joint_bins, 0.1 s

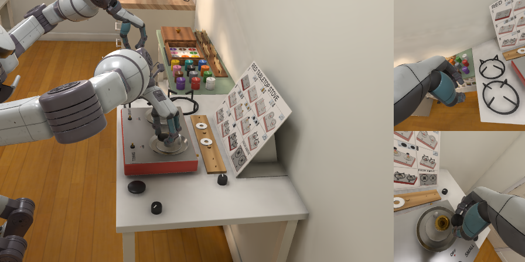R joints 155 33 -108 111 -98 105 -52, 720 -119 133, 1 -2 -100, 56 -83 2, 38, tips 22 27 153, 34 85 155, 9 85 154. L joints 143 77 -75 120 75 -97 58, 643 415 243, 1 1 -100, -94 -33 -1, 24, tips 21 -36 153, 33 -80 154, 9 -80 155. Torso joints 267. Base. Camera 576 -1195 843, 19 82 -53, 98 -18 8

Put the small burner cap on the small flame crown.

127 125 128 124 128 128 128 49 128 128 128 128 128 128 128 128 128 128 128 128 128 128 128 128 51 128 128 128 128 128 128 128 128 128 128 128 128 128
